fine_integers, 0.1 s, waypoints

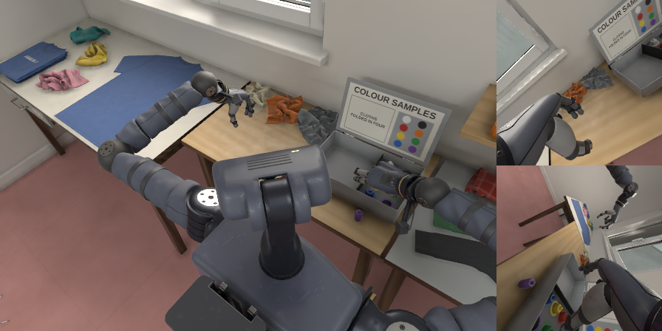R 493 0 174, 50 22 -84, -14 97 18, 96, tips 15 -12 123, 23 106 124, 6 107 125, -10 40 67, -21 39 60. L 442 460 252, 0 -1 -100, -100 -1 0, 49, tips 15 -15 125, 24 -79 126, 6 -79 126, -10 -40 66, -22 -39 60. Base. Camera -165 -187 1006, 45 49 -75, 64 -76 -11
49330,-41,17393,-1133,25891,2821,9600,1489,-1189,12311,2349,10592,12418,593,10657,12520,-999,4026,6651,-2128,3887,5987,44160,46035,25236,22247,-22134,124,4905,1511,-1472,12458,2414,-7853,12596,604,-7902,12554,-980,-4038,6594,-2157,-3934,5954,0,0,0

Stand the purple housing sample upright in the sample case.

46839,867,16274,552,28271,3542,9600,1490,-1141,12294,2355,10587,12421,602,10624,12557,-1001,4014,6687,-2062,3884,6022,44145,46024,25263,22125,-22294,79,4830,1542,-1500,12457,2413,-7874,12598,600,-7829,12551,-982,-4041,6609,-2138,-3934,5956,-30,0,3
